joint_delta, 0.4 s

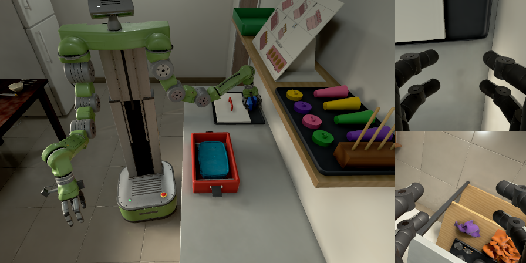R joints 2 12 53 53 144 119 -51, 670 -196 948, 36 7 -93, -91 -17 -37, 76, tips 18 -46 147, 18 46 146, -18 46 146, -18 -46 146. L joints 96 23 31 67 52 -130 -147, 45 773 937, 4 30 -95, 17 94 30, 46, tips 18 31 146, 18 -31 146, -18 -31 147, -18 31 147. Torso joints 691. Base. Camera 1247 163 1796, -75 15 -64, 18 98 1

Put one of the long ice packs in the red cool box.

R500506495496503496502501t500500499i500501500m500501500r500499500 L498499501501499500502499t500500500i500500501m500500500r500500501 B398517504
